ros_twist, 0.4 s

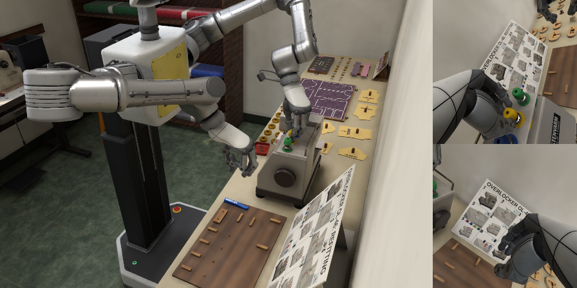R 496 -276 291, 0 0 -100, 100 1 0, 24, tips 15 31 134, 25 71 135, 7 71 135, -11 43 71. L 569 6 271, 0 0 -100, -72 69 0, 17, tips 16 -32 134, 26 -68 135, 7 -62 135, -11 -47 60. Base. Camera 804 -996 894, -38 74 -55, 90 44 -4

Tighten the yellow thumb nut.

right_twist: {linear: {x: 0.000, y: -0.001, z: 0.000}, angular: {x: 0.00, y: 0.00, z: 0.00}}
right_gripper: {position: 0.024}
right_thumb: {thumb_x: 0.000, thumb_y: 0.000, thumb_z: 0.000}
right_index: {index_x: 0.000, index_y: 0.000, index_z: 0.000}
right_middle: {middle_x: 0.000, middle_y: 0.000, middle_z: 0.000}
right_ring: {ring_x: 0.000, ring_y: 0.000, ring_z: 0.000}
left_twist: {linear: {x: 0.000, y: -0.001, z: 0.000}, angular: {x: 0.00, y: 0.00, z: 0.00}}
left_gripper: {position: 0.025}
left_thumb: {thumb_x: -0.002, thumb_y: 0.008, thumb_z: 0.001}
left_index: {index_x: 0.000, index_y: -0.008, index_z: 0.000}
left_middle: {middle_x: 0.000, middle_y: -0.015, middle_z: 0.000}
left_ring: {ring_x: 0.000, ring_y: 0.000, ring_z: 0.000}
cmd_vel: {linear: {x: 0.000, y: 0.000}, angular: {z: 0.000}}
